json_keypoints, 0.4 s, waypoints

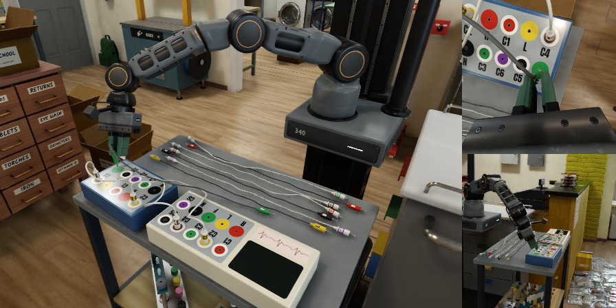R 611 -370 940, 42 20 -89, 41 -91 -1, 11. Base. Camera 1004 283 1372, -69 -50 -53, -59 81 1
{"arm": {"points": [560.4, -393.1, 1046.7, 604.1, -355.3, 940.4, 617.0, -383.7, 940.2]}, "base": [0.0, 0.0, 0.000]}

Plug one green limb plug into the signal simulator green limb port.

{"arm": {"points": [561.7, -395.5, 1034.6, 606.1, -359.2, 928.4, 617.3, -383.0, 928.2]}, "base": [0.0, 0.0, 0.001]}
